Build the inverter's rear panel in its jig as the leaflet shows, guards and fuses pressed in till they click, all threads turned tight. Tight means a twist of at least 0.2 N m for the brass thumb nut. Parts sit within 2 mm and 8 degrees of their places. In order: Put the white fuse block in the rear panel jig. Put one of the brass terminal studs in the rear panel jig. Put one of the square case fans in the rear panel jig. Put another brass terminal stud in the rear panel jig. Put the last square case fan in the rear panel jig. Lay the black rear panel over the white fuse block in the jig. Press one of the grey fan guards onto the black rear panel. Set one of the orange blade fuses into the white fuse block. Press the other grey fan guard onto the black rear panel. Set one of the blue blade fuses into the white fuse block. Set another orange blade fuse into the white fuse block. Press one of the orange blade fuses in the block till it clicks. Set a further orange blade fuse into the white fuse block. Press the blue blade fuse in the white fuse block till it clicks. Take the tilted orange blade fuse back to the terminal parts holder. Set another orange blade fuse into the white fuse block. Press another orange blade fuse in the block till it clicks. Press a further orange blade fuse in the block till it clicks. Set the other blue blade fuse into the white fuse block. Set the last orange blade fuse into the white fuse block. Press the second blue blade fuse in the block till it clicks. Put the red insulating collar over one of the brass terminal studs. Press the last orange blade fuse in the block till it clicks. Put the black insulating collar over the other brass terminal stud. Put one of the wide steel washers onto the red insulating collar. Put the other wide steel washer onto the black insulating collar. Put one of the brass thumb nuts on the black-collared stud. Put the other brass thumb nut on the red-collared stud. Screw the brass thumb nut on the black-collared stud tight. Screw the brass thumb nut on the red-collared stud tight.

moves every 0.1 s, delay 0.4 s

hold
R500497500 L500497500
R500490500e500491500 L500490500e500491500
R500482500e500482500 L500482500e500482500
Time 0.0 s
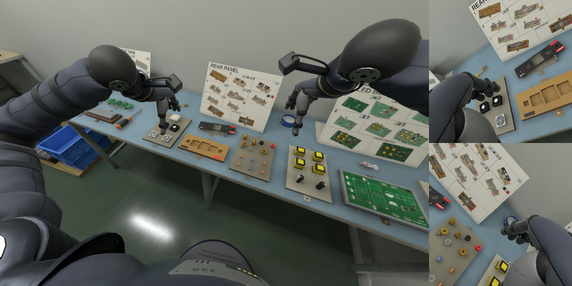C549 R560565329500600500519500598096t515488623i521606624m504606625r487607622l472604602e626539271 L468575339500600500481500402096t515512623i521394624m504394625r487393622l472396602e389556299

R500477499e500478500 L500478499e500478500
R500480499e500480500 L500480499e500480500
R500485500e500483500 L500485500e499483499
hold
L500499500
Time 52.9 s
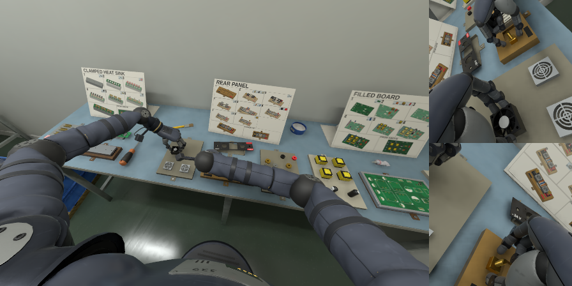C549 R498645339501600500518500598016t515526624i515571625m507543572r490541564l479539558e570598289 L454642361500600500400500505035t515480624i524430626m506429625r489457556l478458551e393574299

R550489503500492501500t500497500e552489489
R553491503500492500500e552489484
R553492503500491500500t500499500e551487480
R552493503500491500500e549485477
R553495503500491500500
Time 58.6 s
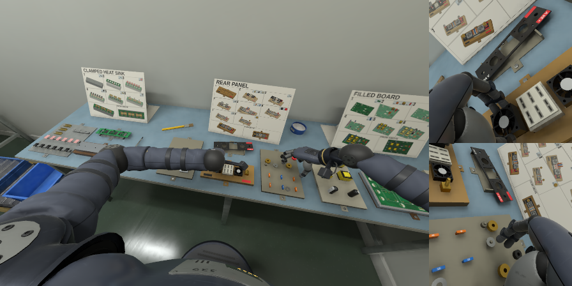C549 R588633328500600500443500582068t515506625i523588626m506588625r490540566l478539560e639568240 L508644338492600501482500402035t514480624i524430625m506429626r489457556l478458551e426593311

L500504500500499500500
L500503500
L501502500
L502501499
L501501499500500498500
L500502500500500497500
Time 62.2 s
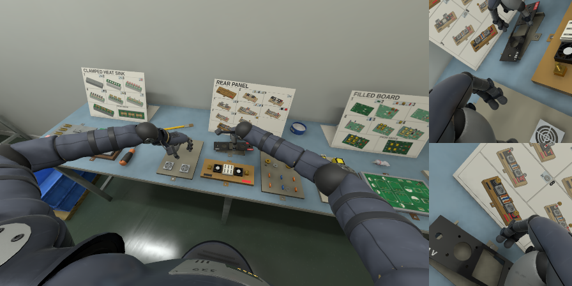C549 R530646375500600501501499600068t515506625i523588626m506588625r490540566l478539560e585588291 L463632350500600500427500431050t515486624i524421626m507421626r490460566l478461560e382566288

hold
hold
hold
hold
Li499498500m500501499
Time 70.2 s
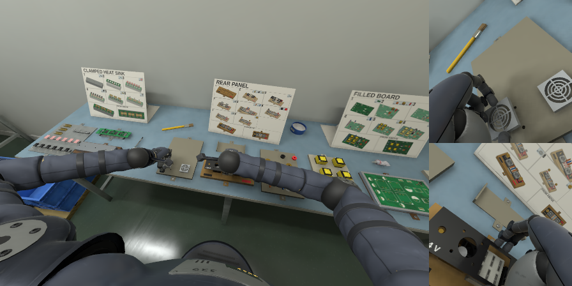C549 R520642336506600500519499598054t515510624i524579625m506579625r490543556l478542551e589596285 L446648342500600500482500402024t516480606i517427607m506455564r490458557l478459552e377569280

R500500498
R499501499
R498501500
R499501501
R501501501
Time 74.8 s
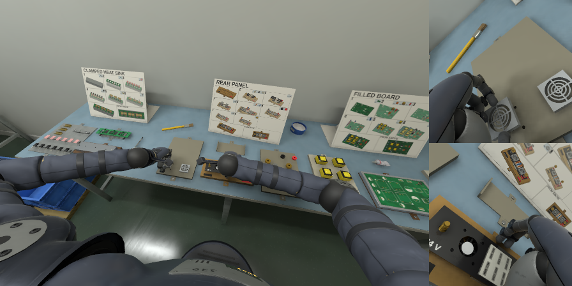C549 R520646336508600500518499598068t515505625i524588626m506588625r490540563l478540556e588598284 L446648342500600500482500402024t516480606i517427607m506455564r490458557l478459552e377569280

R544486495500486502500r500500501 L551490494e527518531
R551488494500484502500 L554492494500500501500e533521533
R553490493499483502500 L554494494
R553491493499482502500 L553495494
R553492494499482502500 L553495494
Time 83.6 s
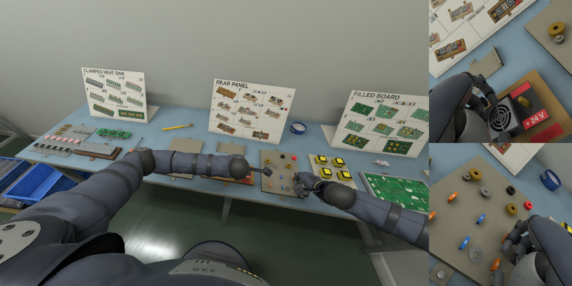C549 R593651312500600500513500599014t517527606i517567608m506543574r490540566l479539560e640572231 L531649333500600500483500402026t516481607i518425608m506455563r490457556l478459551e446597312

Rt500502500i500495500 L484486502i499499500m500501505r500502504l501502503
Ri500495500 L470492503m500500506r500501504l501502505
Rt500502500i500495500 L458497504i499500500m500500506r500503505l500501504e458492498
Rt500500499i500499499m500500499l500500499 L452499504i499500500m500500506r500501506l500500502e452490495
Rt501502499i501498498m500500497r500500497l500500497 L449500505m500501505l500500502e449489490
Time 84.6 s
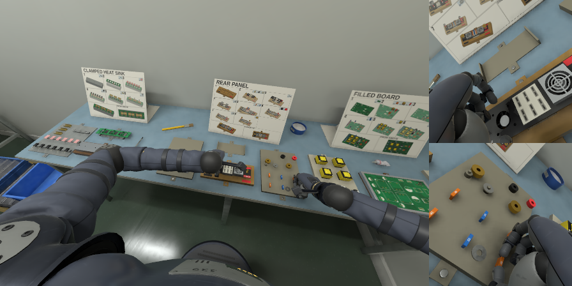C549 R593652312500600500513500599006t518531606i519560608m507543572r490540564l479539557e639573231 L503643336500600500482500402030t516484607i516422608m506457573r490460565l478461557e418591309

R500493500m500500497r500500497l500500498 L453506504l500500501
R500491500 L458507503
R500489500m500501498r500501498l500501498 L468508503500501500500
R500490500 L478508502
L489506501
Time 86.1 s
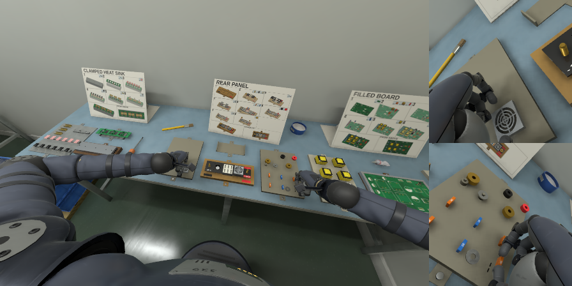C549 R593647312500600500513500599006t518532607i519560608m507544565r490542557l478541552e640570230 L467652339500600500482500402030t516484607i516422608m506457574r490460566l478461559e388580291

hold
Lt500497500i500504500
Lt500495499i500505500
hold
Lt501496500i501505500
Lt501500500i500502500
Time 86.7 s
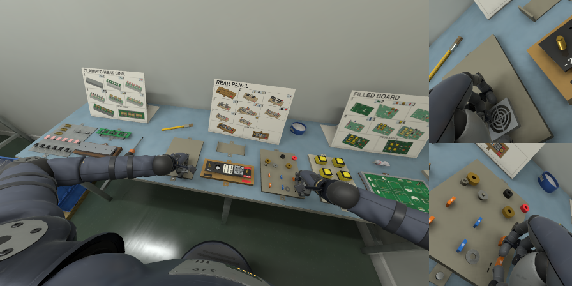C549 R593647312500600500513500599006t518532607i519560608m507544565r490542557l478541552e640570230 L467654339500600500482500402030t516484607i516422608m506457574r490460566l478461559e388581291

Lt500498500i500504499m500500497r500500498l501500498
Lt500497499r500500497
L500499500t500495499i501504499m500500497r500500497l501500497
L500497500m500500497r500500497
L500495500i501504499m500500497r500500497l500500498
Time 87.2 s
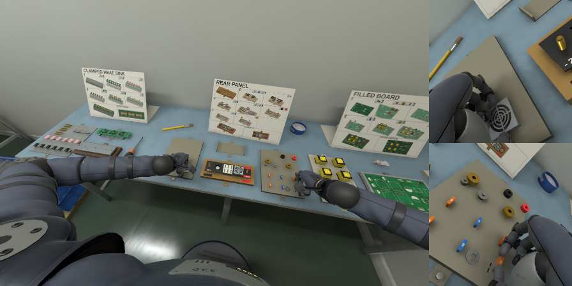C549 R593647312500600500513500599006t518532607i519560608m507544565r490542557l478541552e640570230 L467654339500600500482500402024t516481607i516427608m506457574r490460566l479461559e388581291

L500494500m500500497r500500497l500500498
L500493500m500500497r500500497l500499498
L500491500
L500491500m500500497r500499498l500499498
L500493500
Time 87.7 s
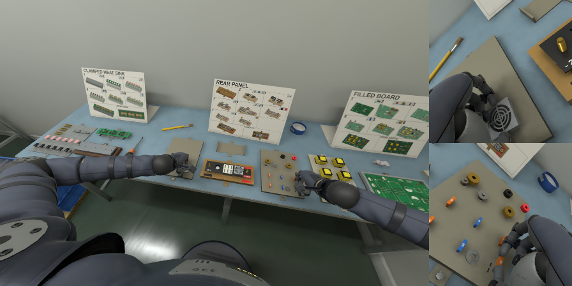C549 R593647312500600500513500599006t518532607i519560608m507544565r490542557l478541552e640570230 L467652339500600500482500402023t516480606i517427608m506456568r490460561l479460555e388580291

L500496500
Lm500499498r500499499l500499499
hold
hold
L509492499r500499499
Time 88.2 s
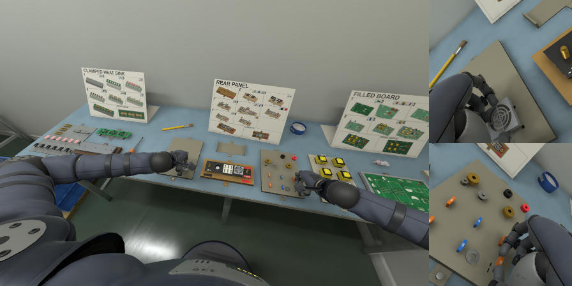C549 R593647312500600500513500599006t518532607i519560608m507544565r490542557l478541552e640570230 L467649339500600500482500402023t516480607i517427608m506456565r490459558l478459552e387579291

L519484499e511500514
L534482499
L545485499500499500500
R501500500 L552489498
L554493498e548516529
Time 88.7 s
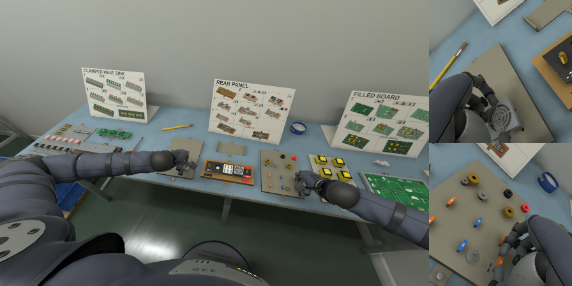C549 R593646312500600500513500599006t518532607i519560608m507544565r490542557l478541552e640570230 L472644339500600500482500402024t516480607i517427608m506455563r490458557l478458552e390578293

L553499498e549515526
L548505499e546515519
L533512499
L518515499
L506511499
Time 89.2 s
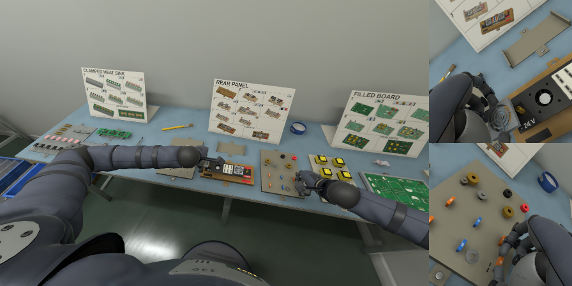C549 R593647312500600500513500599006t518532607i519560608m507544565r490542557l478541552e640570230 L497640338500600500482500402024t516480607i517427608m506455563r490458557l478458552e411587308

hold
hold
L500500500
hold
hold
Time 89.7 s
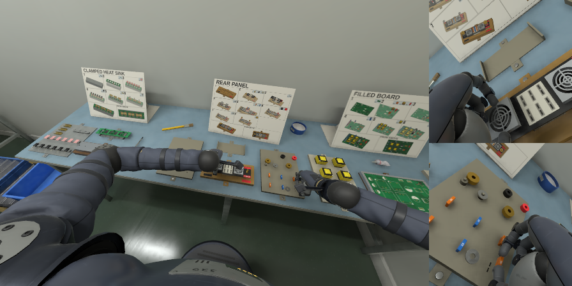C549 R593646312500600500513500599006t518532607i519560608m507544565r490542557l478541552e640570230 L507645338500600500483500402024t516480607i517427608m506455563r490458557l478458552e421592310

hold
L500501500
L500502500
L500503500
L500503500
L500503500
L500503500
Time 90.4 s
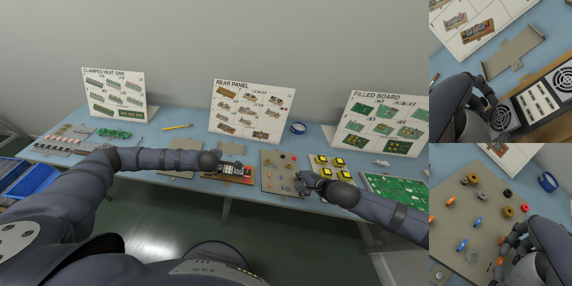C549 R593646312500600500513500599006t518532607i519560608m507544565r490542557l478541552e640570230 L507646338500600500482500402024t516480607i517427608m506455563r490458557l478458552e421592310

L500503500
L500503500
hold
hold
hold
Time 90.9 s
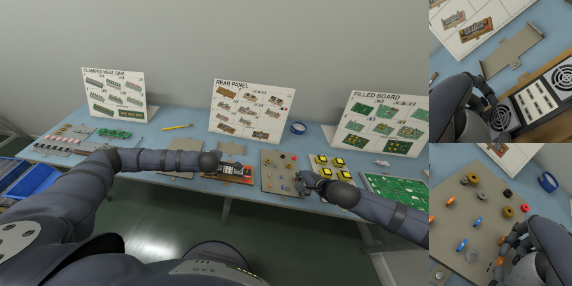C549 R593646312500600500513500599006t518532607i519560608m507544565r490542557l478541552e640570230 L507647338500600500482500402024t516480607i517427608m506455563r490458557l478458552e421592309

L500501500t501491498i501509497m500500502r499500501l501501501
L500502500t501485496i502515494
L500504499t502480494i503519492m500500501r500499500
L500507499m500500499r500499499l500499499
L500510499t503479493i504520491r500499498
L500512499499500500500
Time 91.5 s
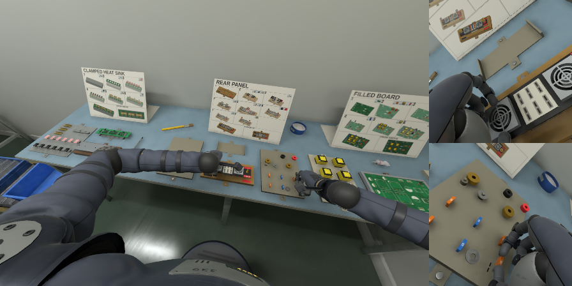C549 R593646312500600500513500599006t518532607i519560608m507544565r490542557l478541552e640570230 L507648338500600500482500402023t516480607i517427608m506455564r490458557l478459552e421593309

L500513499m500499499
L500511499
L500508499
L501504499
L501500499
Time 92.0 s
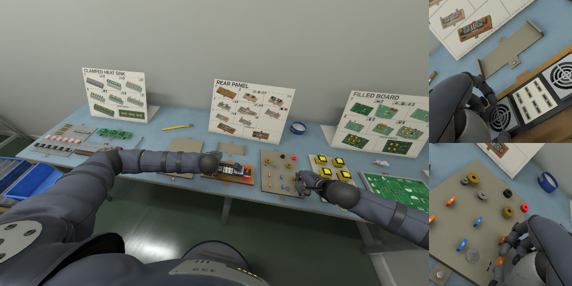C549 R593646312500600501513499599006t518532607i519560608m507544565r490542557l478541552e640570231 L507649339501600501483501401023t517480606i518427607m506455563r490457556l478458551e422594309

L501498499
L501498499
hold
hold
Lt501489497i501511497
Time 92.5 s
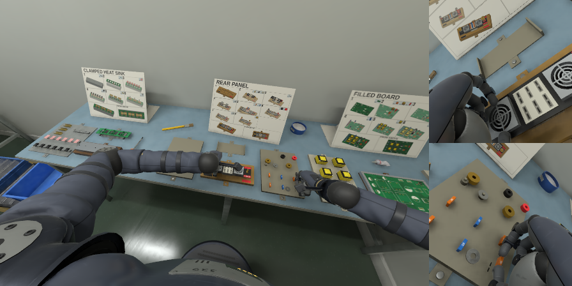C549 R593646312500600500513500599006t518532607i519560608m507544565r490542557l478541552e640570230 L507649338500600500483500401024t517480607i518428607m506454563r490457556l478458551e421593309

Lt500500499i500501500
Lt500502500i500499500
Lt499503500i500497500
Lt498504501i500496500
Lt499503501
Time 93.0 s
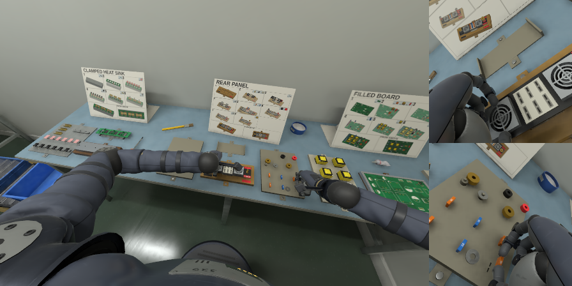C549 R593646312500600500513500599006t518532607i519560608m507544565r490542557l478541552e640570230 L507648338500600500483500402024t517480607i518428608m506454563r490457556l478458551e421593309

Lt500502500m500501503r500501502l500501501
Li499499500m500501506r500500504l500500503
R494498502 Lr500501504l500501504
R484494504 Lm500500506
R470491508 L499495500i499500500m500501505r500503504l501503504e500495503
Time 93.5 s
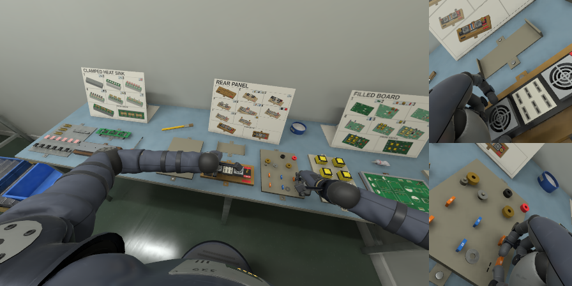C549 R593646312500600500513500599006t518532607i519560608m507544565r490542557l478541552e640570230 L507648338500600500482500402031t515484608i518423608m506455564r490457557l478458551e421593309

R458491512501500501500 L499487501t500499500m500501504r500502504l501502503
R449493514e485522538 L493481503500503500500t501495500i500505500m500500503r500501505l501501504
R446495514502501501500e479524543 L482480505500508500500
R445495514 L470482508500512500500t501495500i501505500m500500501
R445496514501500501500 L462485510500515500500t500496500i500505500
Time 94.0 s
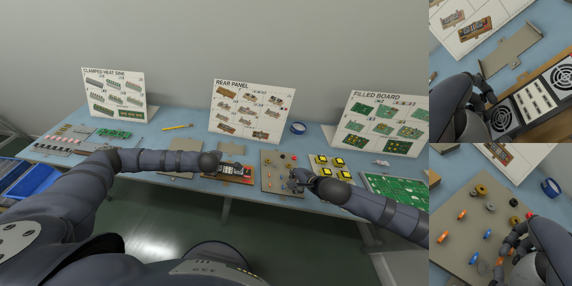C549 R579643316499600501513499599006t518532607i519560608m507544565r490542557l478541552e637575238 L506645338500600500482500402029t516484607i516423608m506457573r490460564l479461558e421591310

R445497515501500501500 L459487511500517500500t500497499i501505500
R445498515502501501500e462522540 L459489512500518500500i501505500
R445498514502501501500e459519538 L459491512499517500500i500505500
R445499514502500501500e457517535 L459493512499517500500t500497500i500505500
R447500514502500501500t501503498i500496498e456514531 L459494511500517499500t501496500i501505500
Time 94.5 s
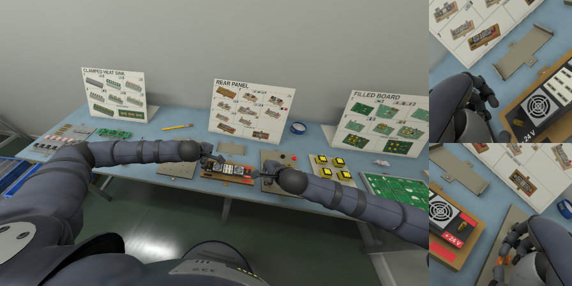C549 R553641323497600503514497599006t518532607i519560608m507544565r490542557l478541552e623589260 L491637342500600500461500408019t517477607i517431608m506456575r490460566l479461560e402580305

R449501514502500501500e456512526 L459494511500518499500t501496500i501505500
R458504511e462510519 L459495511500517500500t501496500i501505500
R471508507501500501500e474508510 L461496511500517500500t500496500i500505500
R485508504 L467498510500515500500t500496500
L475500508500511500500t500496500
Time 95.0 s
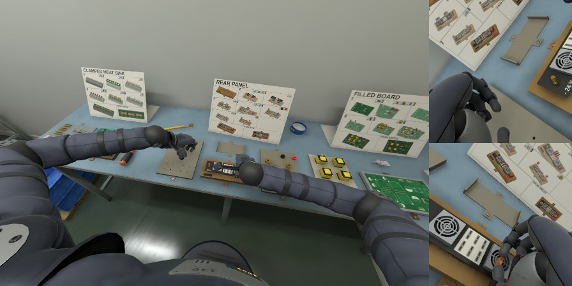C549 R521641331495600507515494599006t519532607i518560608m507544565r490542557l478541552e600597278 L467633349500600500431500428010t517473606i518439608m506457574r490460566l479461560e385567292

L484502504500507500500t500496500
L493502501t500496500
L499501500500501500500t500496500
Lt500500499i500502499
Lt500496497i501506497m500500498r500500498l500500498
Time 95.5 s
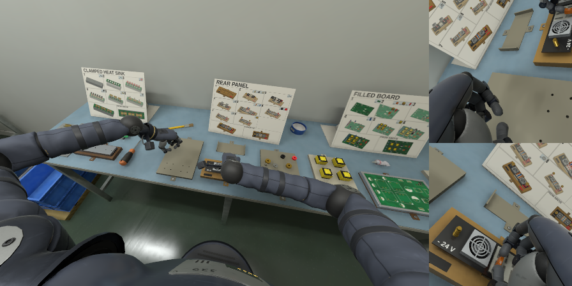C549 R515644333495600507515493599006t519532607i518560608m507544565r490542557l478541552e592600281 L453632353500600500418500442002t517467606i518443608m506457574r490460566l479461560e379562286

Lt500500499i500502499m500500499r500500499l500500499
Lt501496498i501504498m500500498r500500498l500500498
Lt500500502i499497502m500500501r500500501l500500501
hold
R500501500500500501500
R501502501500500503500 Li500499500
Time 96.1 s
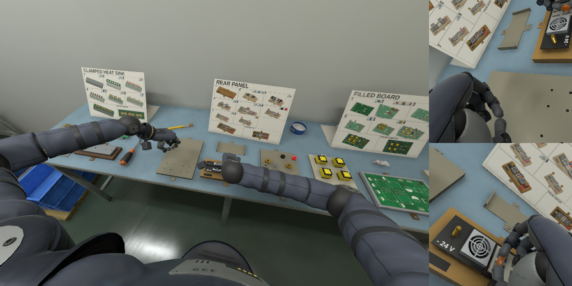C549 R515644333494600508515493599006t519532607i518560608m507544565r490542557l478541552e592600281 L453633353500600500418500443000t518462605i519447606m506457573r490460565l479461558e379562286

R502502501500500504500
R502502501
R501502500
R501501499
R501502499497500500500
R501502501492500501500t499503498
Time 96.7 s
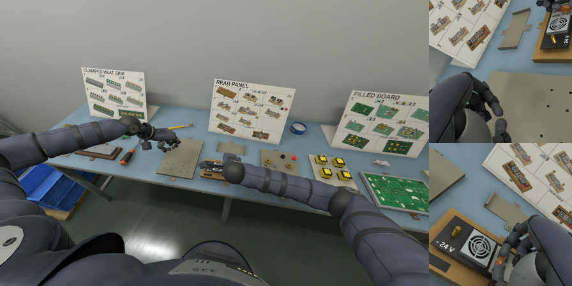C549 R516645333490599507515494599006t519532607i518560608m507544565r490542557l478541552e594600279 L453633353500600500418500443000t518463607i519444608m506457574r490460566l478461560e379562286

R500502503490500501500
R500503502493500501500
hold
hold
hold
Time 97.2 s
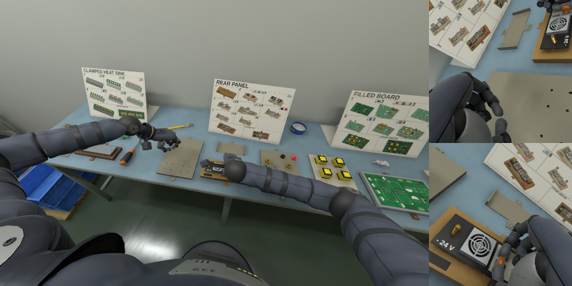C549 R516645333489599500515501599006t519532606i518561608m507544565r490542557l478541552e593600280 L453633353500600500418500443000t518463607i519444608m506457574r490460566l478461560e379562286

hold
R501502500498500500500t499505497i501493497
Rt500508496i502490496l500501500
R500504501498500500500m500500499r499500499l500501499
R500505500r499501499
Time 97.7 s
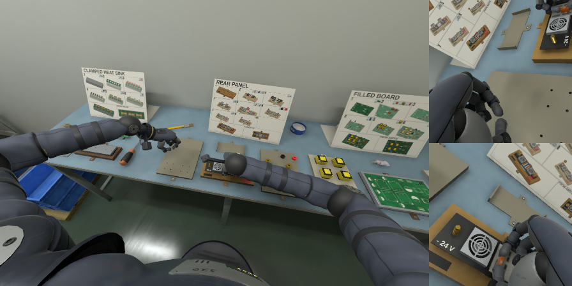C549 R516645334489599496515505599005t518532606i518561608m507544565r490542557l478541552e593599281 L453633353500600500418500443000t518463607i519444608m506457574r490460566l478461560e379562286

R501507500498500500500m500501499
R501508500 L500500501
hold
R501506500
R501503500
